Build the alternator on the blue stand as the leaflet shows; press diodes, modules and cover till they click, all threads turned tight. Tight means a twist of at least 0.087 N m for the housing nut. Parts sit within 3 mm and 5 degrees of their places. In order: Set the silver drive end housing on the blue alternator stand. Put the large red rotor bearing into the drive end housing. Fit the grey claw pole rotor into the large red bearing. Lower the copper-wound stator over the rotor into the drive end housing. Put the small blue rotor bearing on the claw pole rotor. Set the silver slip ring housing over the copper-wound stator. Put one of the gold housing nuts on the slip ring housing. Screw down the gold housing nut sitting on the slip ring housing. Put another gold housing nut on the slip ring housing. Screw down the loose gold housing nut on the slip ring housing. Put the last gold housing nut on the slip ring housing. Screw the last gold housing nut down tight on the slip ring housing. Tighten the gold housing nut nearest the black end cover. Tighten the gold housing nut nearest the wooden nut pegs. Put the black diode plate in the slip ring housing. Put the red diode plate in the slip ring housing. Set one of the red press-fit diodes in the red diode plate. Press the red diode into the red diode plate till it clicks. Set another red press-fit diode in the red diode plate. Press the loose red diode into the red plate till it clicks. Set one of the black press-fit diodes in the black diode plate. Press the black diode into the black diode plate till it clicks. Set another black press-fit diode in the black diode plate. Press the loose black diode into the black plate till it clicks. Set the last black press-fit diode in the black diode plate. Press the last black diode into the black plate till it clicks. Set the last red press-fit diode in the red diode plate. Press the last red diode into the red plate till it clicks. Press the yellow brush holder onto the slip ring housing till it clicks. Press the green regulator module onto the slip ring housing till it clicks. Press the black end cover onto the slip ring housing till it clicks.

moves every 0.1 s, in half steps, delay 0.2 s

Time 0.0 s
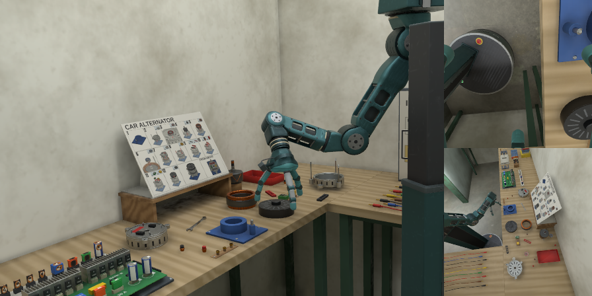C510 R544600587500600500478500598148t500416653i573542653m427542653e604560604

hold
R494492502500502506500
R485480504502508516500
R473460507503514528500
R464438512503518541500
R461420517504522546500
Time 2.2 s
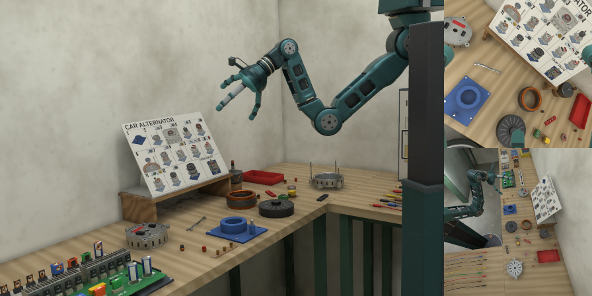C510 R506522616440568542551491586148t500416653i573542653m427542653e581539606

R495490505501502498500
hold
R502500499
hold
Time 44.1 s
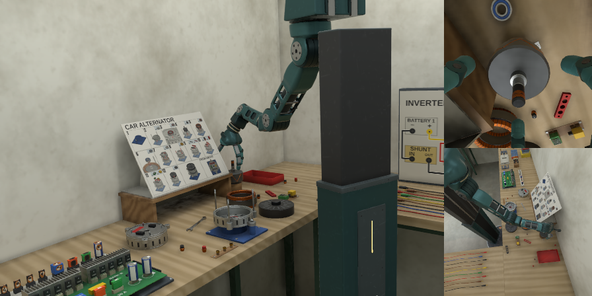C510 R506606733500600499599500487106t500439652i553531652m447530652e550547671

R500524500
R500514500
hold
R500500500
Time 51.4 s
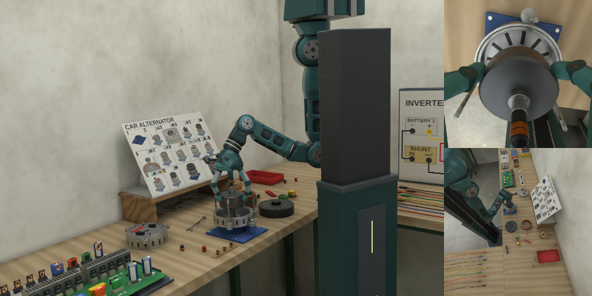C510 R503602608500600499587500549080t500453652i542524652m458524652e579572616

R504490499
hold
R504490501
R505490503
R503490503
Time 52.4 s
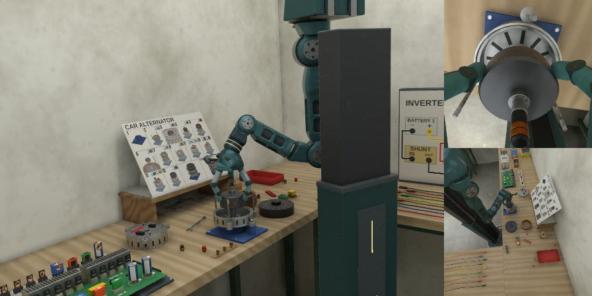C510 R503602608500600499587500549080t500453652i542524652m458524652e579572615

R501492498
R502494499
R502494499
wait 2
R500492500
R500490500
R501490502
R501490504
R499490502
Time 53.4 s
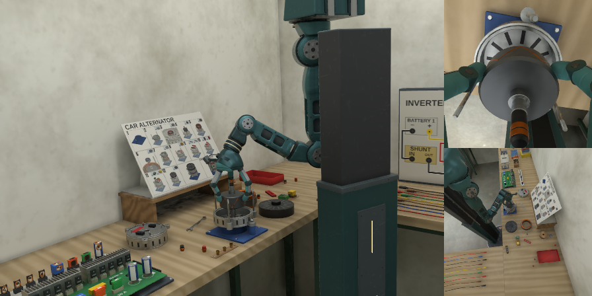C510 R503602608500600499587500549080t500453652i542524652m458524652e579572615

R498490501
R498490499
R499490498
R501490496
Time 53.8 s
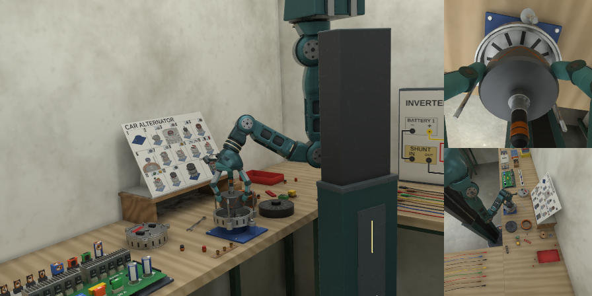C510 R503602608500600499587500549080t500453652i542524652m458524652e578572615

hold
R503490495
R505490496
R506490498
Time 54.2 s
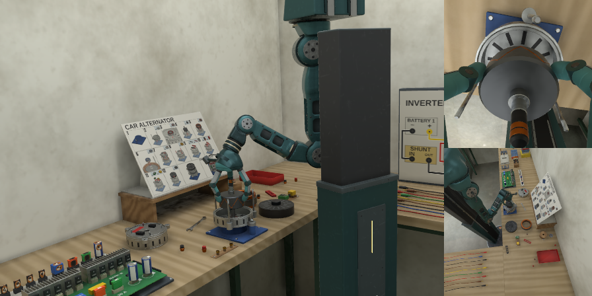C510 R503602607500600499587500549080t500453652i542524652m458524652e579572616

R506490500
R507490502
R505490505
R504490505
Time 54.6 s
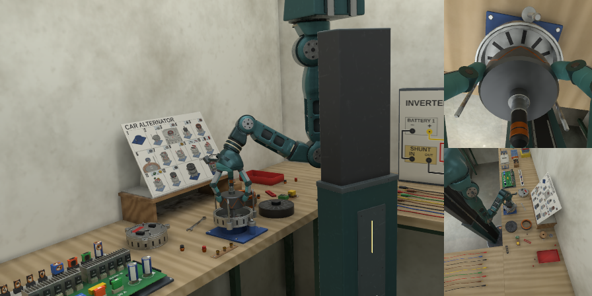C510 R503602607500600500587500549080t500453652i542524652m458524652e580572616

R502490506
R501490504
R499490502
R500490500
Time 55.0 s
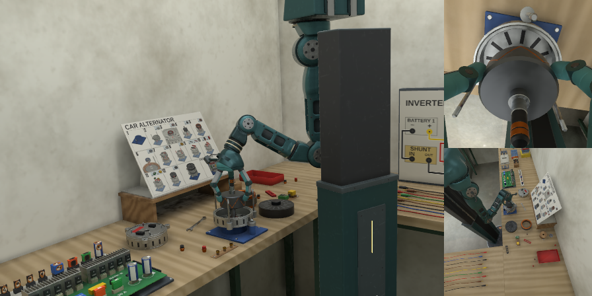C510 R503602608500600499587501549080t500453652i542524652m458524652e579572615

R501490498
R501492498
R501494498
hold
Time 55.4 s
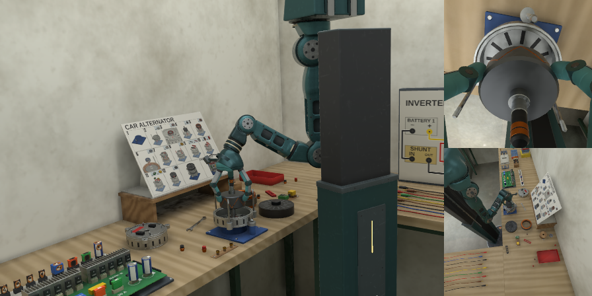C510 R503602608500600499587501549080t500453652i542524652m458524652e579572615

hold
R502498499
R502502501
R502502501
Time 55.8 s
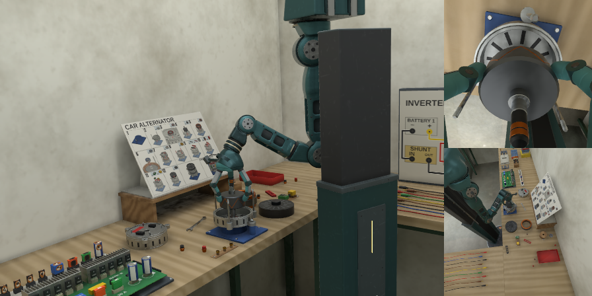C510 R503602608500600499587500549080t500453652i542524652m458524652e579572615

hold
hold
R500496500
R499496498501500498500
hold
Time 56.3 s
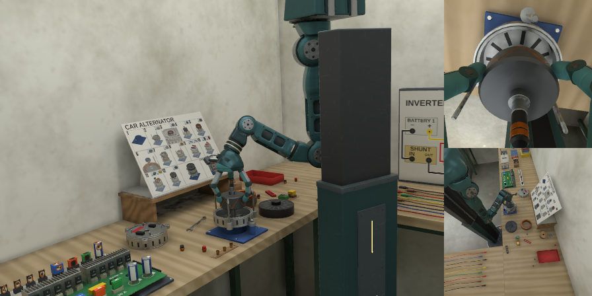C510 R503603608500600499587501549080t500453651i542524652m458524652e579572615

R501498498
R501502498
R502504499
R502502499500500500500
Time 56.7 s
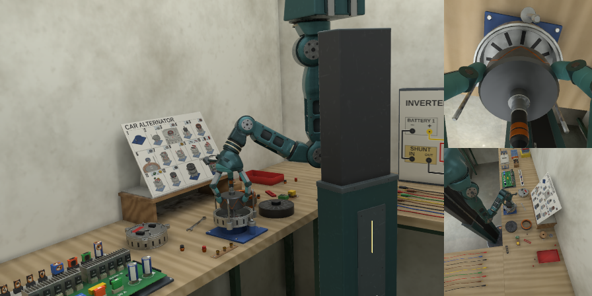C510 R503603607501600500587499549080t500453651i542524652m458524652e579572616

hold
hold
hold
R500502500
R500508500
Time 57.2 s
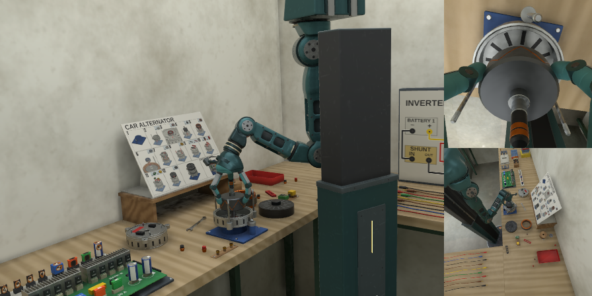C510 R503604607501600500587499549080t500453651i542524652m458524652e579572616

R500510500
R500508500
R500512500
hold
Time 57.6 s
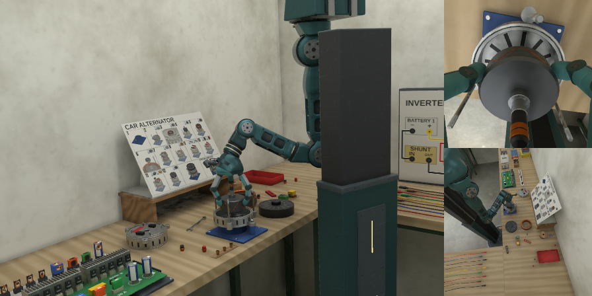C510 R503606607501600500587499549080t500453651i542524652m458524652e580572616

hold
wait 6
R502502499
R502510499
R500514500
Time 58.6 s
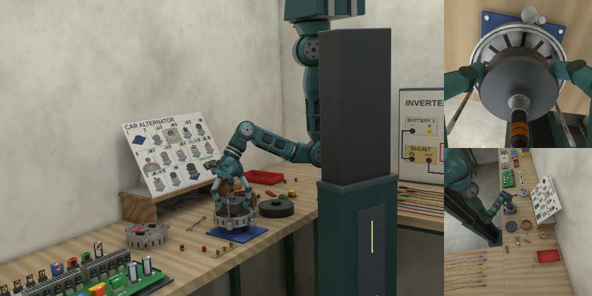C510 R503607607501600500587499549080t500453651i542524652m458524652e581572616

R500514500
R500508500
hold
hold
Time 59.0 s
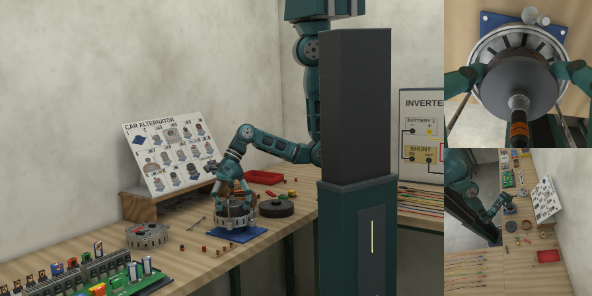C510 R503611607501600500587499549080t500453651i542524652m458524652e582571616

hold
Rt500523495i470483491m529483491
R500494500t500501500i500500501m500500501
Rt500499500i501500500m499500500
Rt500499500i501501500m499501500
Rt500499500i501500500m499500500
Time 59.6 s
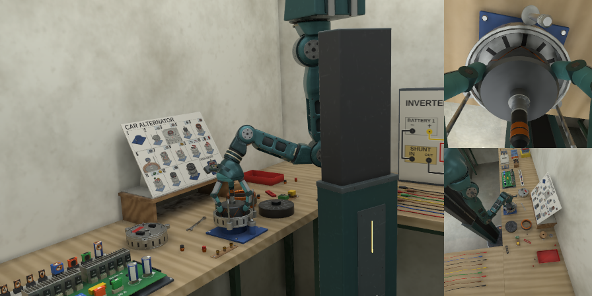C510 R503610607501600500587499549083t500452652i544525653m457525653e582571616

Rt500498500i501501500m499501500
Rt500491500i506504500m494504500
R502498499t500488500i509505499m492505499
R500488500t500491501i506504500m494504500
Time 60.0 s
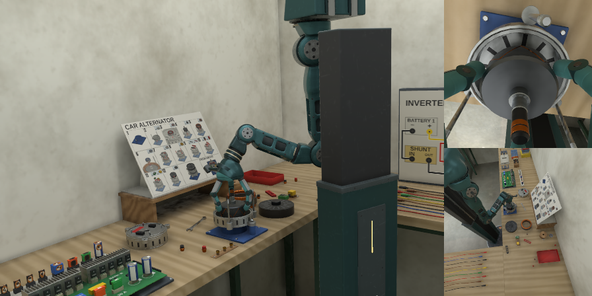C510 R503610607501600500587500549089t500449652i546527653m454527653e581571616

R500474500
R500454500
R500442500
R500442500
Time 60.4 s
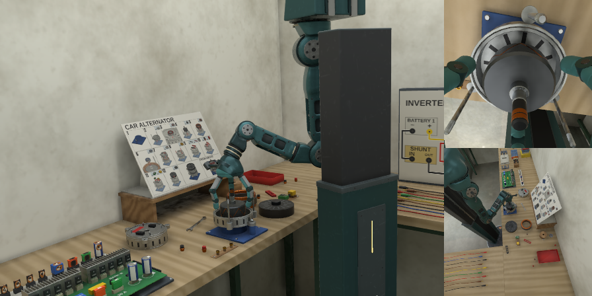C510 R503604607500600500587500549105t500439653i552530652m448530653e579572616

R500454500
R500474500
hold
hold
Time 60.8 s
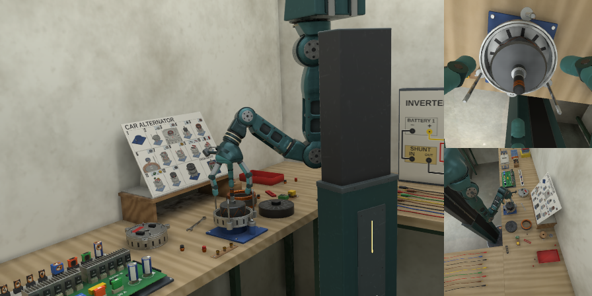C510 R503595607500600500587500549105t500439653i552530652m448530653e574572616

hold
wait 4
R502488514500504500500t500495500i504502500m496503500
R505480532500508500500t500489500i509505500m491505500
R509486562500516500500t500485500i514508500m486508500
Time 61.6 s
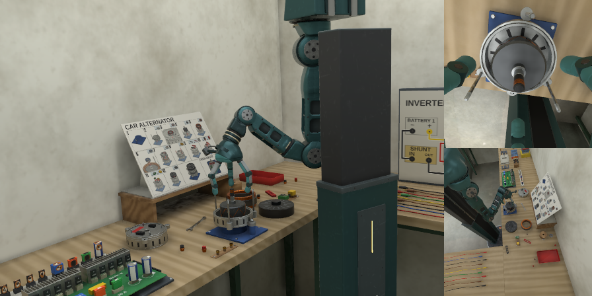C510 R503594608501600500588499548106t500439653i553531653m447530653e574572616

R513500588500522500500t500485500i515509500m485509500
R515514602500524500500t500488499m490506499
R516522605500526500500
R516526605502526499500t500498500
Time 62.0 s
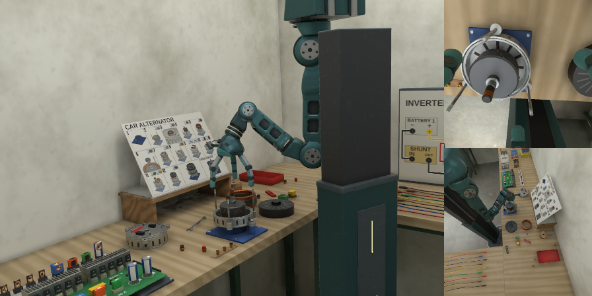C510 R506593625500600499594500535143t500421653i569540653m431540653e575572616

R514528604502526499500
R514530604502526499500
R514532604502526499500
R514534604502526499500
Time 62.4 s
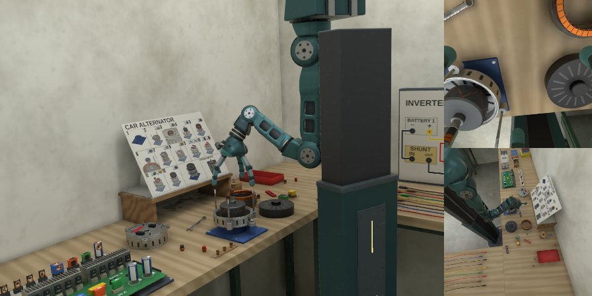C510 R509599648500600499599500515146t500419653i571541653m430540652e573572617

R513534602502526501500
R511534594502524501500
R510532584502522499500
R507524564502516499500
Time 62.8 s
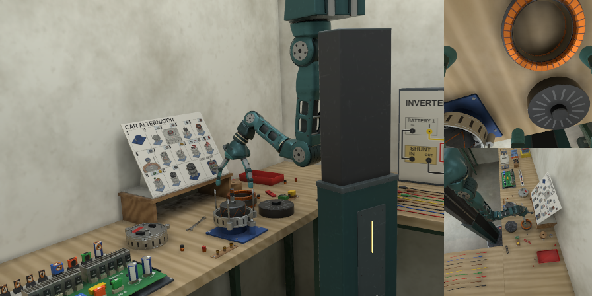C510 R512607670499600499600501496146t500419653i571541653m430540652e569571622

R505514542502510499500
R503506520502506499500
hold
hold
